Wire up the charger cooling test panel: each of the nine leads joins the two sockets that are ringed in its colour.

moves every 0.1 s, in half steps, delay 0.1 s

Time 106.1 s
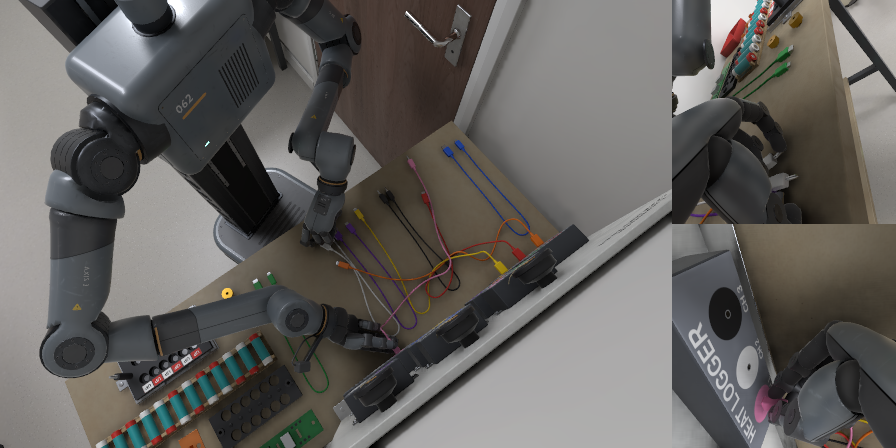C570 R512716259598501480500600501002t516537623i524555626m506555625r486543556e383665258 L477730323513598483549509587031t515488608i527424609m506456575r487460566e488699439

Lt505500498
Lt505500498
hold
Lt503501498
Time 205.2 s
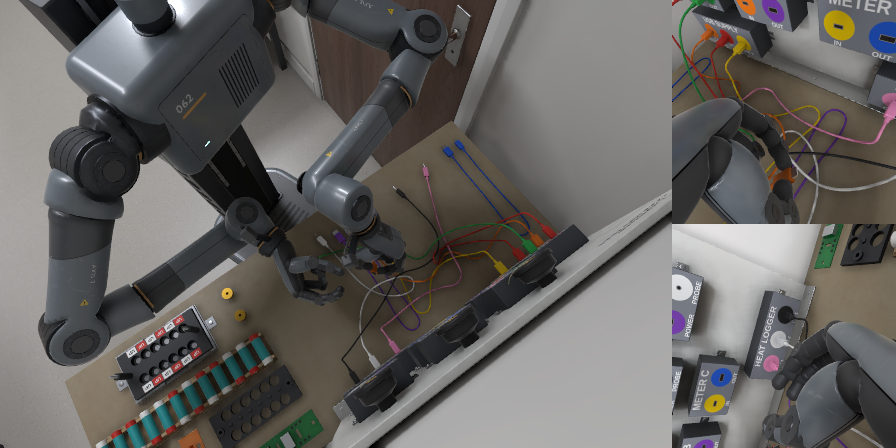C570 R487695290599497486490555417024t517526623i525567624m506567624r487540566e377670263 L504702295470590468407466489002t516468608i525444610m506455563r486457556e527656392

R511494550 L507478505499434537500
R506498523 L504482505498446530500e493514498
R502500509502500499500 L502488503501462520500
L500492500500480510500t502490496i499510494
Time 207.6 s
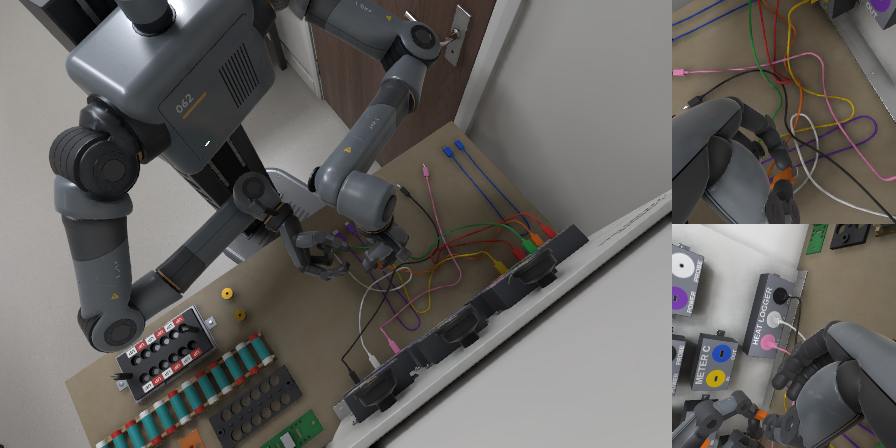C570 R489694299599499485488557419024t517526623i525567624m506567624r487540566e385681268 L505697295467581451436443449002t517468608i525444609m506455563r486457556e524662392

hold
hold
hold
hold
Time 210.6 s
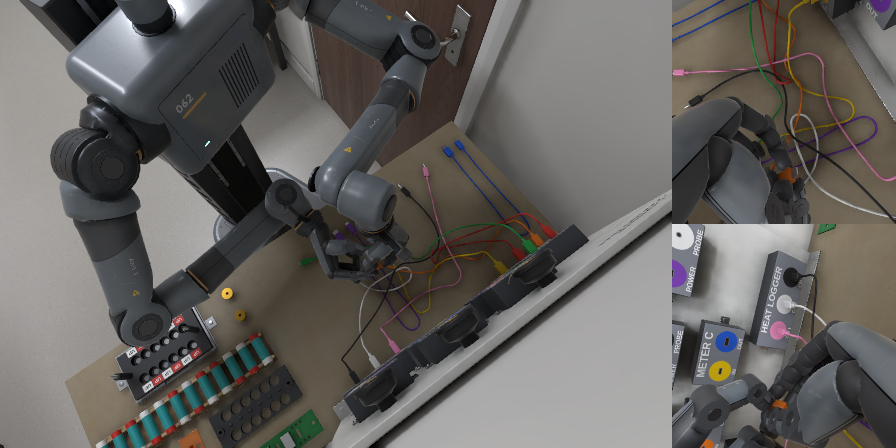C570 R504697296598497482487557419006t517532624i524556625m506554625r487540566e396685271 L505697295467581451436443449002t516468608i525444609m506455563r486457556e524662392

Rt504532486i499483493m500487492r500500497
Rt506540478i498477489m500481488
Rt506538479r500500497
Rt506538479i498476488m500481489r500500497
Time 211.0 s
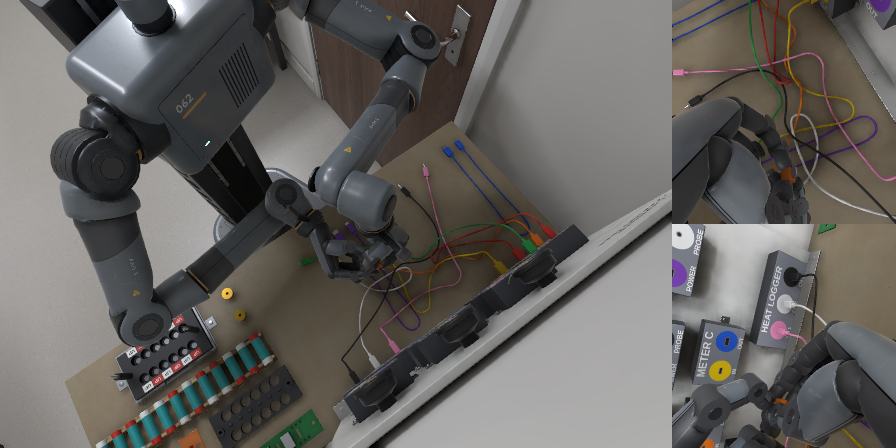C570 R504697296598496482487557419001t517536623i524555625m506554624r487540564e396685271 L505697295467581451436443449002t516468607i525444609m506455563r486457556e524662392

Rr500500497
Rr500500497
hold
Rr500501497
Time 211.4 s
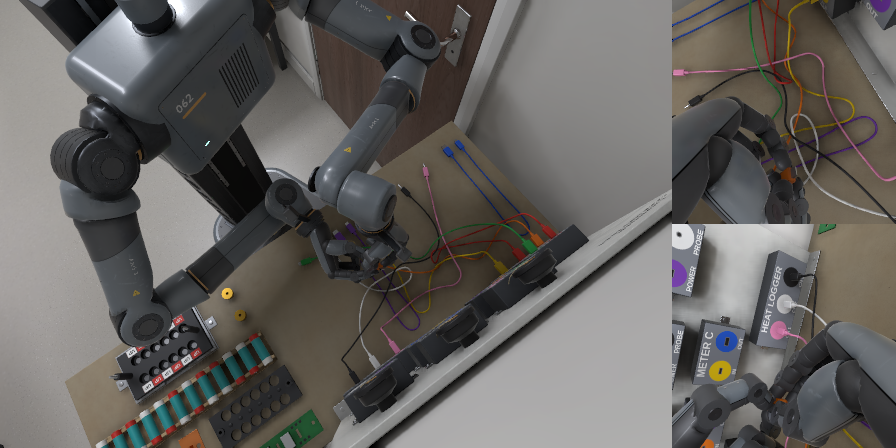C570 R504697296598497482487557419001t517536623i524555625m506554624r487540560e396685271 L505697295467581451436443449002t516468607i525444609m506455563r486457556e524662392

hold
hold
Rr500501499 Lt501497499i500503498
Lt500499500i500501500
Lt500501500i500499500
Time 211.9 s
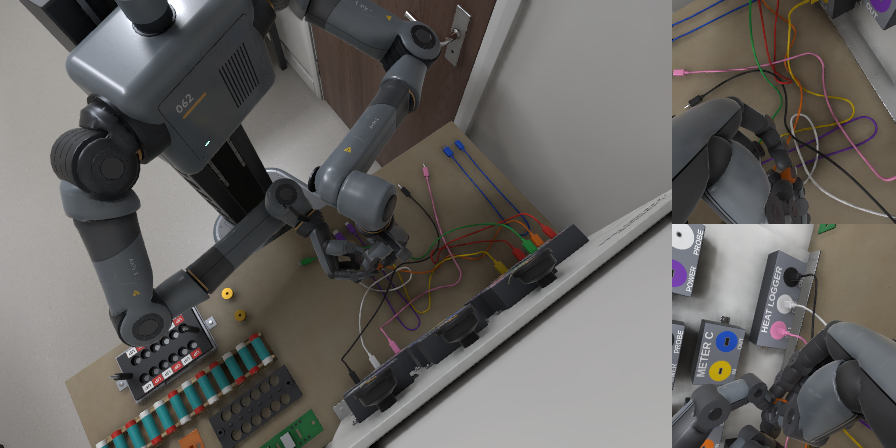C570 R504697296598497482487557419001t517536623i524555625m506554624r487542557e396685271 L505697295467581451436443449002t516468608i525444609m506455563r486457556e524662392

Lt500502500i500498500
Lt500503500i500497500
Lt500503500i500497500
Lt501508502i501491500m500501504r500501504
Lt501506500m500502507r500503506
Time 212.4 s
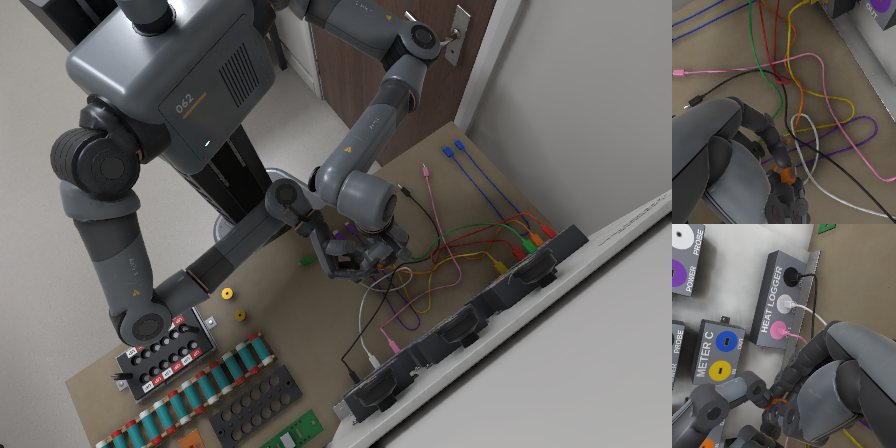C570 R504697296598496482487557419001t517537623i524555625m506554624r487542557e396685271 L505697295467581451436443449007t516471607i525441609m506455563r486457556e524662392

Lt501503500m500502507r500503507
Lt500498499m500500506r500501506
Lm500499505r500500504
L500496503r500499503
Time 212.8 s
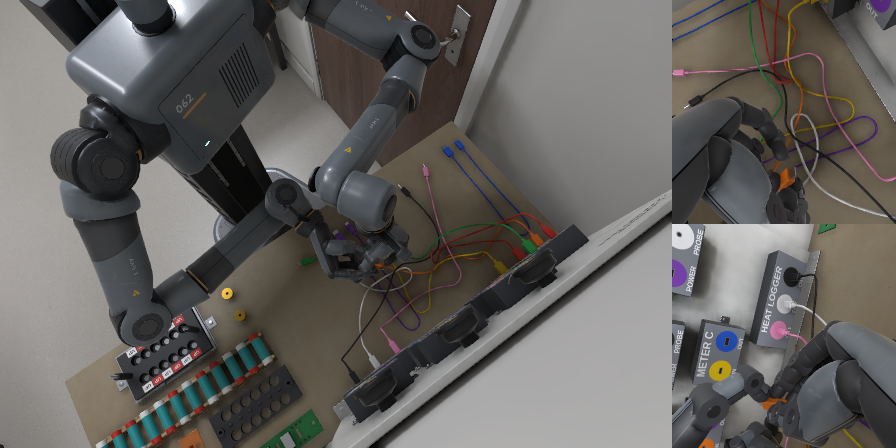C570 R504697296598496482487557419001t517537623i524555625m506554624r487542557e396685271 L505697295467581451436443449014t517476608i526433609m506457571r487460564e524662392

L505488509
L511474517r500500501
L512468518
L511472517
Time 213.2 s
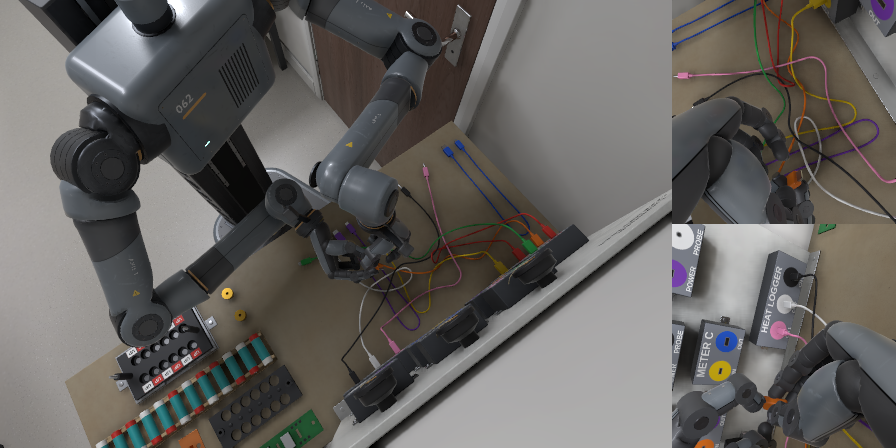C570 R504697296598496482487557419001t517537623i524555625m506554624r487542557e396685271 L506694297467581451436443449013t517474608i526433609m506456574r487460566e525662393

L507482509
hold
L500498500
hold
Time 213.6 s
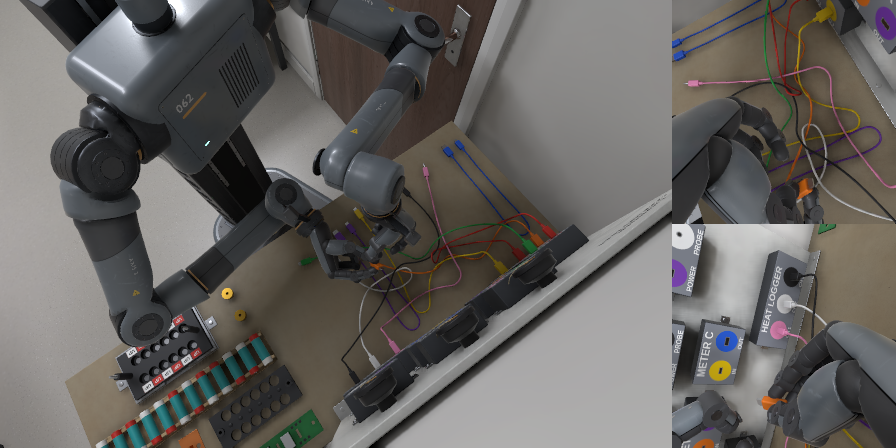C570 R504697296598496482487557419001t517537623i524555625m506554624r487542557e396685271 L508690299467581451436443449013t517474607i526433609m506456574r487460567e526660395

hold
hold
hold
L498502501
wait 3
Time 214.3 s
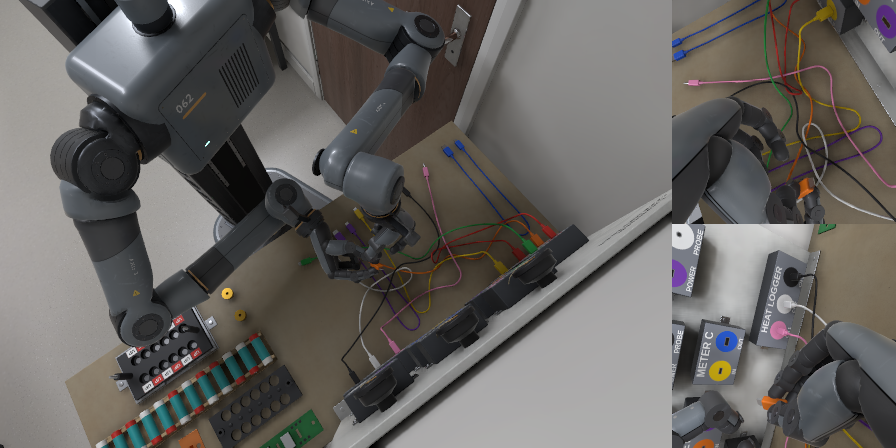C570 R504697296598496482487557419001t517537623i524555625m506554624r487542557e396685271 L508690299467581451436443449013t517474607i526433609m506456574r487460567e526660395

R507500489509502498500 L510488503502508496500
R519502475519500498500 L522472505504518489500
R537508453535500495500 L539450510509532480500e526426507
R553510435551500493500 L554432513513544472500e534384514
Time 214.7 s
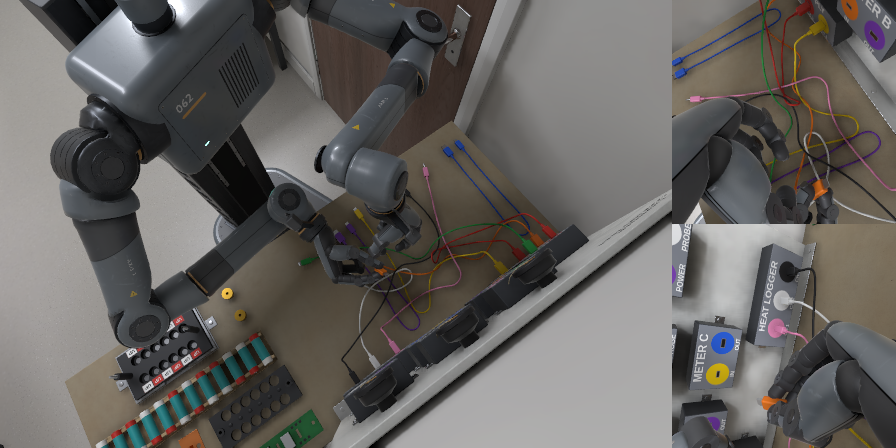C570 R507698292598497481488565425001t517537623i524555625m506554624r487542557e395685270 L511687300467584456428448454013t517474607i526433609m506456574r487460567e527658395

R564506442556498494500 L565420518515552468500e527376522
R571502464553498493500 L566418519514554466500e517394525
R581494499546500494500t507537480i498475487r500501499 L566418519514554466500e508418529
R586488531542500495500 L561422518514552469500
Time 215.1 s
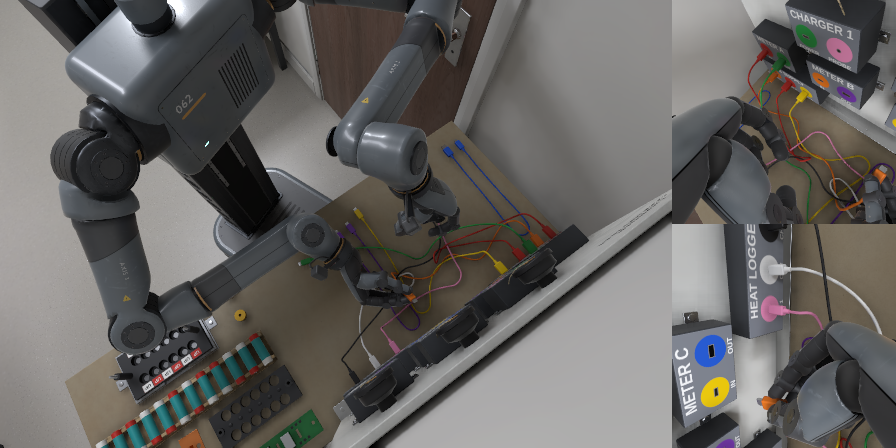C570 R521699282598499481492589455001t517537623i524555625m506554624r487542557e397682268 L525670304477595477405473483013t517474607i526433609m506456574r487460567e533634399

R588486547538498496500 L548440516511540476500
R588486553533498497500 L534458511508528481500
R585486553533498497500t506540478i498476489m500480489 L517478505504516489500
R582486545530500496500
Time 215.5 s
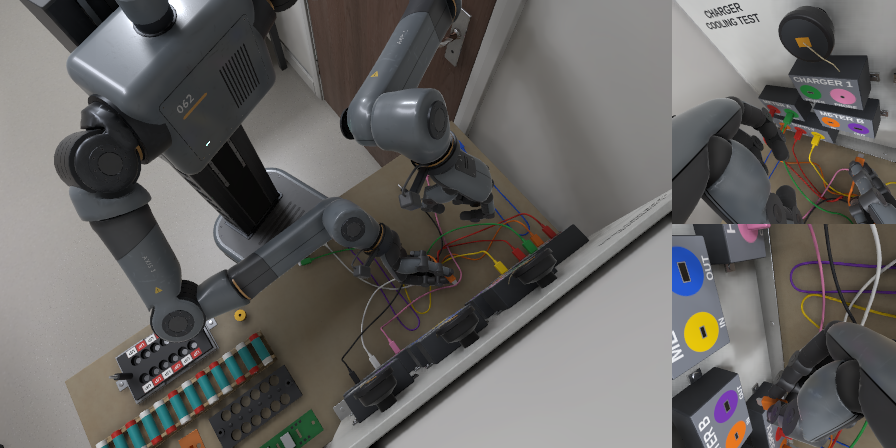C570 R541696292598501482496598481001t517536623i524554625m506554624r486543556e414685273 L535658308489599489401490508013t517474607i526433609m506456574r487460567e533624404

R567490526523500497500e556498532 L500500500
R550494509516498498500e537496521
R529498495t507541477i498475488m500479487
R513498490
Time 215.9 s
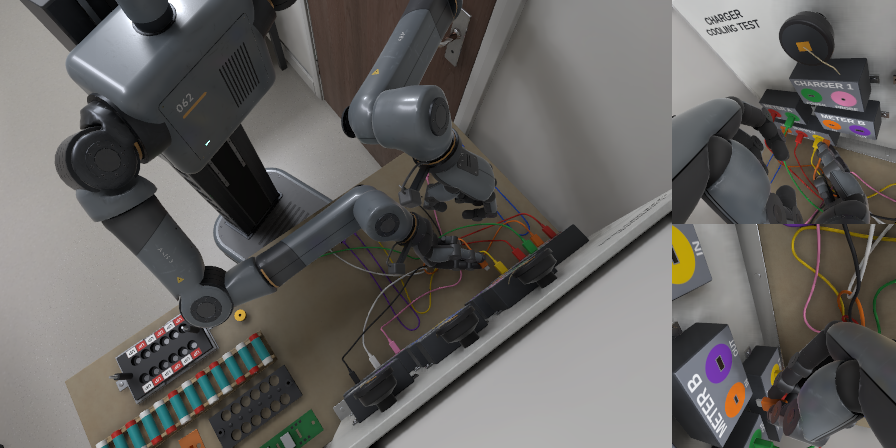C570 R554694297598502483498600497001t516536623i524554625m506554625r486543556e427685279 L535658308489599489401490509013t517474607i526433609m506456574r487460567e533624405

R502500493500500500500
hold
hold
hold
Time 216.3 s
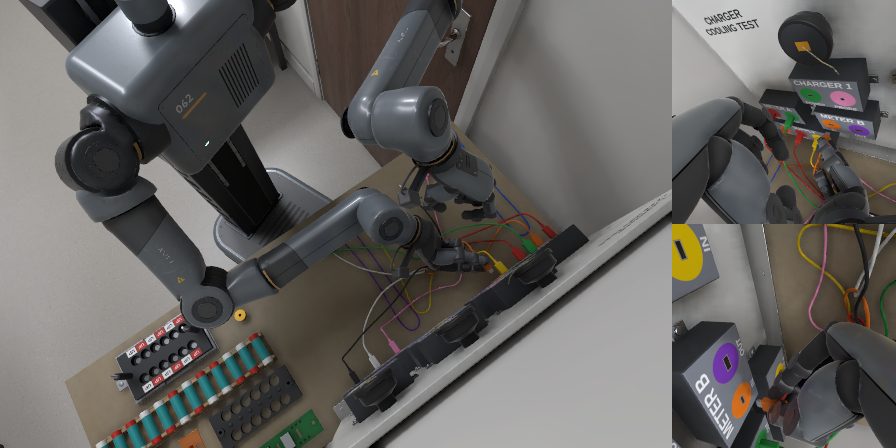C570 R555694296598502483498600497001t516536623i524554626m506554625r486543556e428684279 L535658308489599489401490509013t517474607i526433609m506456574r487460567e533624405

hold
hold
hold
hold
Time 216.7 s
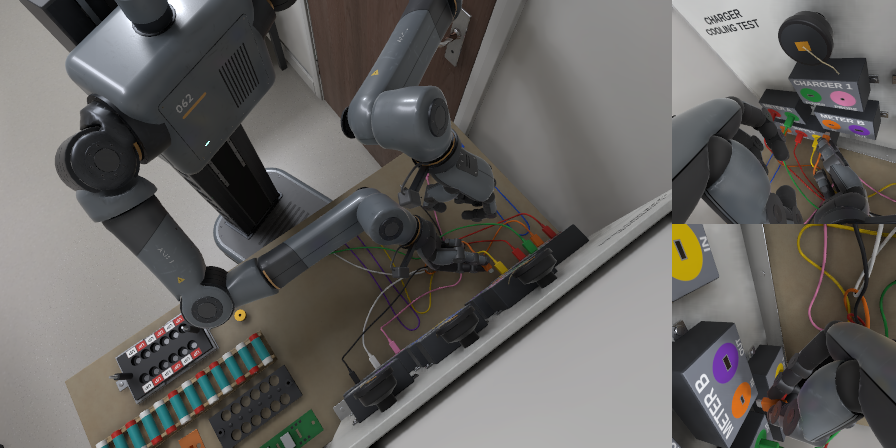C570 R555694296598502483498600497001t516536623i524554626m506554625r486543556e428684279 L535658308489599489401490509013t517474607i526433609m506456574r487460567e533624405

hold
hold
hold
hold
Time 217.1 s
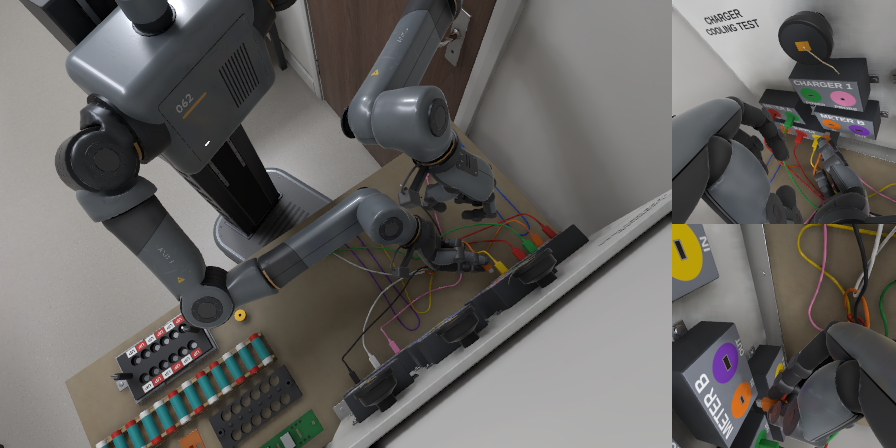C570 R555694296598502483498600497001t516536623i524554626m506554625r486543556e428684279 L535658308489599489401490509013t517474607i526433609m506456574r487460567e533624405

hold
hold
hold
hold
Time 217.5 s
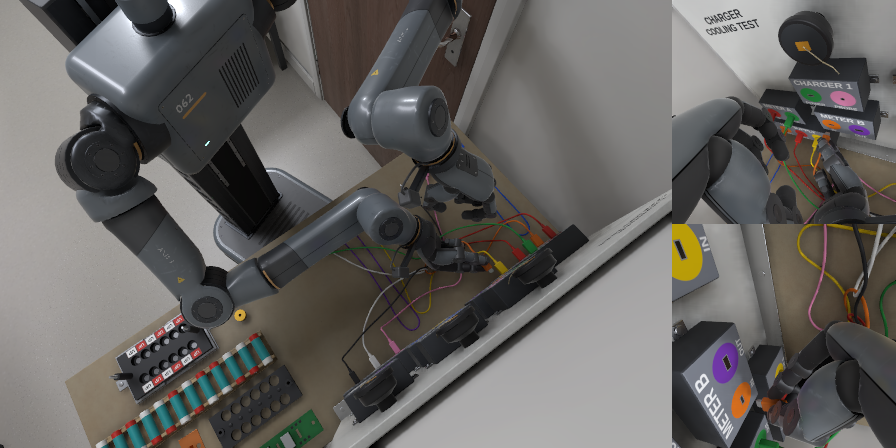C570 R555694296598502483498600497001t516536623i524554626m506554625r486543556e428684279 L535658308489599489401490509013t517474607i526433609m506456574r487460567e533624405

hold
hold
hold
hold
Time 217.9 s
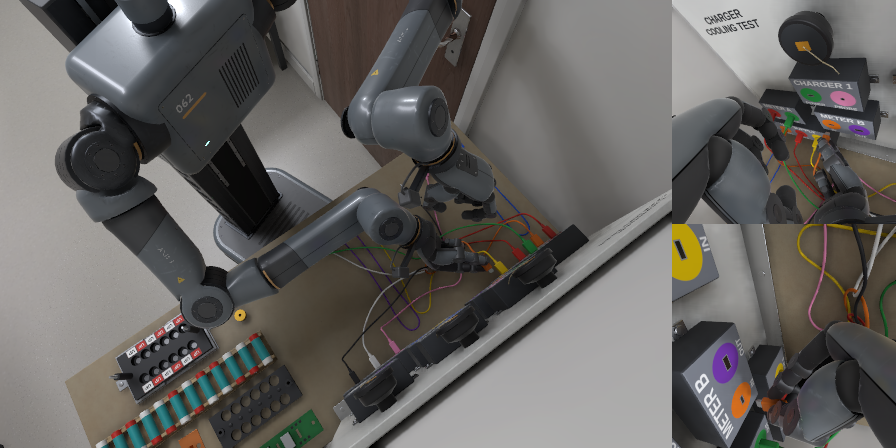C570 R555694296598502483498600497001t516536623i524554626m506554625r486543556e428684279 L535658308489599489401490509013t517474607i526433609m506456574r487460567e533624405

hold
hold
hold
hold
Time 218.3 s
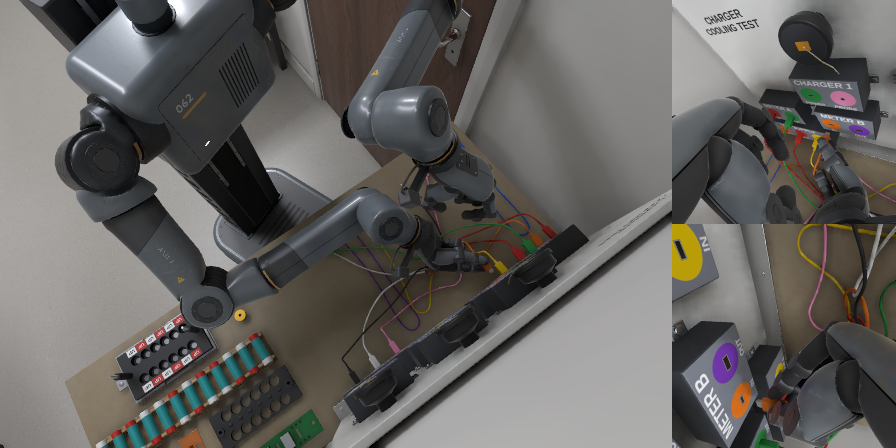C570 R555694296598502483498600497001t516536623i524554626m506554625r486543556e428684279 L535658308489599489401490509013t517474607i526433609m506456574r487460567e533624405

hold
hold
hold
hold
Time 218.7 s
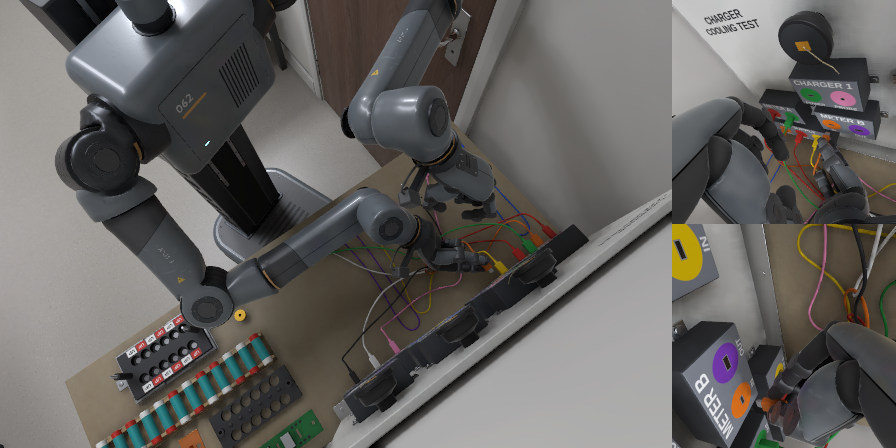C570 R555694296598502483498600497001t516536623i524554626m506554625r486543556e428684279 L535658308489599489401490509013t517474607i526433609m506456574r487460567e533624405

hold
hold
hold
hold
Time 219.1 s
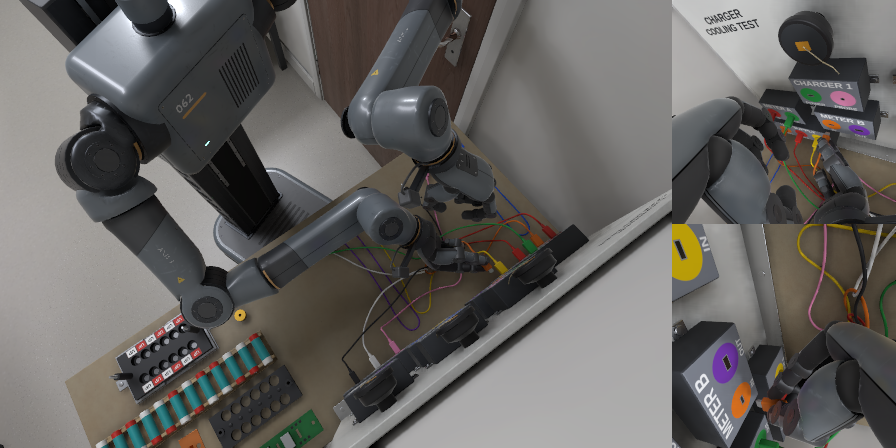C570 R555694296598502483498600497001t516536623i524554626m506554625r486543556e428684279 L535658308489599489401490509013t517474607i526433609m506456574r487460567e533624405

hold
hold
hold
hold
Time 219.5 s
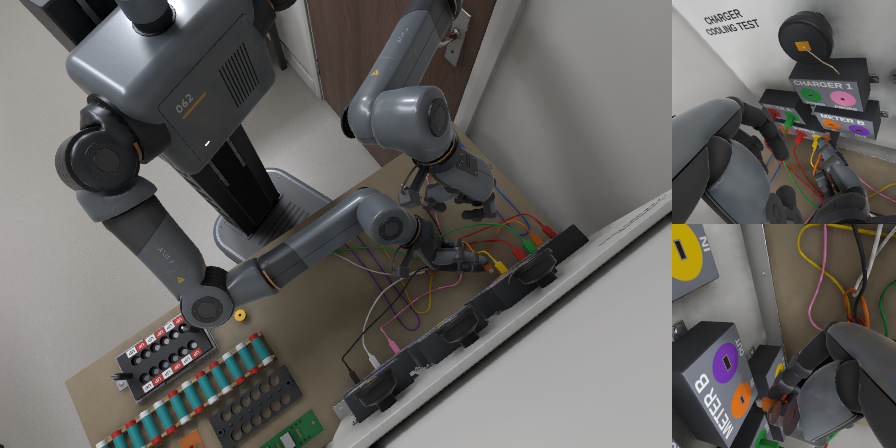C570 R555694296598502483498600497001t516536623i524554626m506554625r486543556e428684279 L535658308489599489401490509013t517474607i526433609m506456574r487460567e533624405

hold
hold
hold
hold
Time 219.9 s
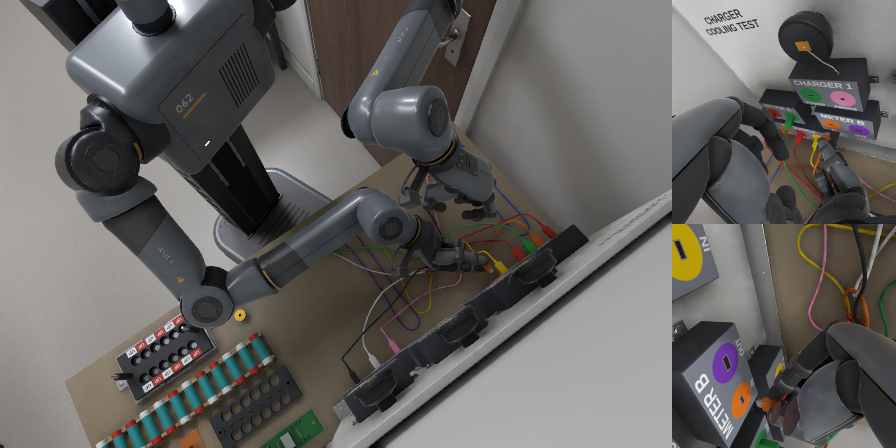C570 R555694296598502483498600497001t516536623i524554626m506554625r486543556e428684279 L535658308489599489401490509013t517474607i526433609m506456574r487460567e533624405

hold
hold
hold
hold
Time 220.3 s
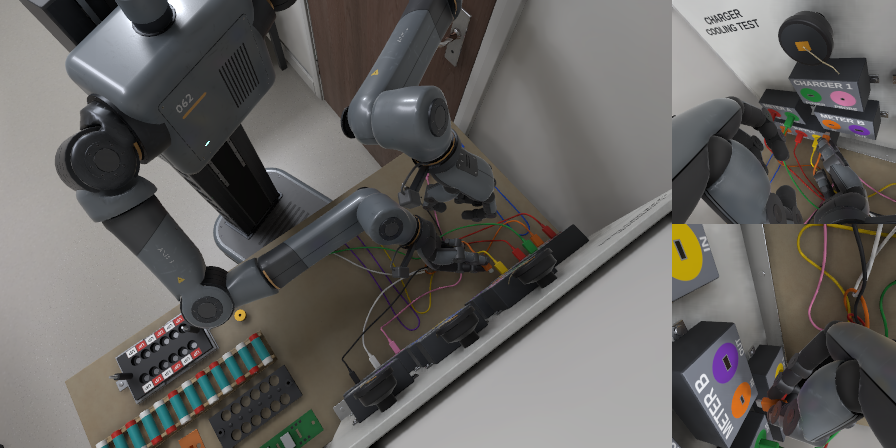C570 R555694296598502483498600497001t516536623i524554626m506554625r486543556e428684279 L535658308489599489401490509013t517474607i526433609m506456574r487460567e533624405

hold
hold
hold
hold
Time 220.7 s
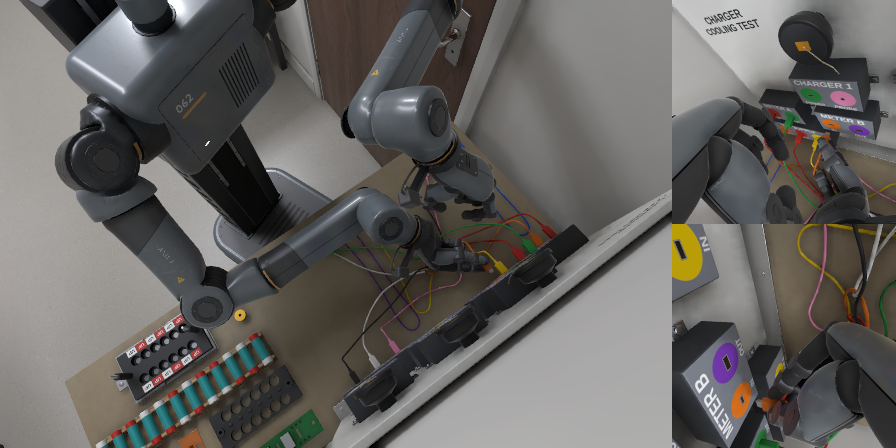C570 R555694296598502483498600497001t516536623i524554626m506554625r486543556e428684279 L535658308489599489401490509013t517474607i526433609m506456574r487460567e533624405

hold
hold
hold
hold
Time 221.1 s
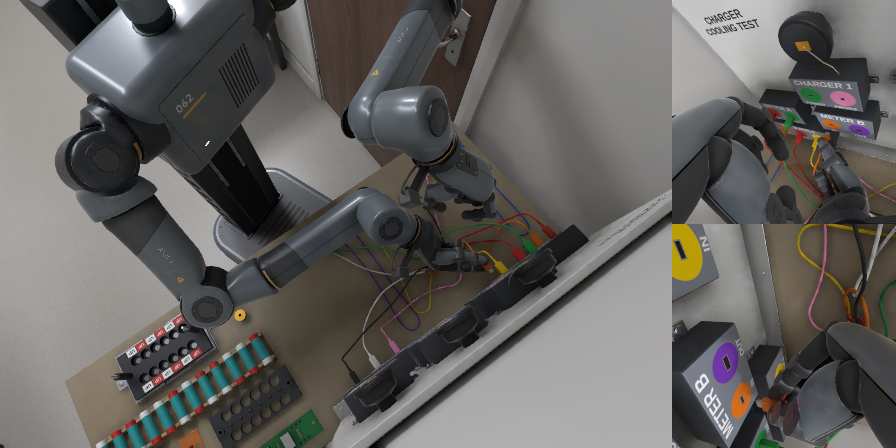C570 R555694296598502483498600497001t516536623i524554626m506554625r486543556e428684279 L535658308489599489401490509013t517474607i526433609m506456574r487460567e533624405

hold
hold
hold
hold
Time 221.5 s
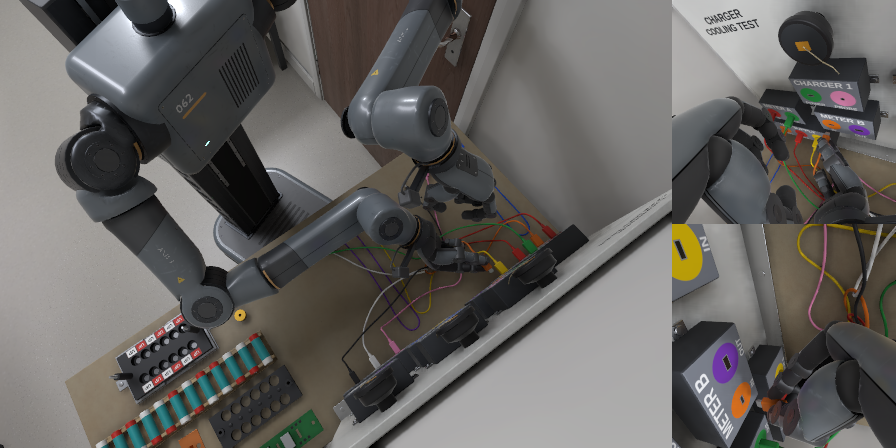C570 R555694296598502483498600497001t516536623i524554626m506554625r486543556e428684279 L535658308489599489401490509013t517474607i526433609m506456574r487460567e533624405

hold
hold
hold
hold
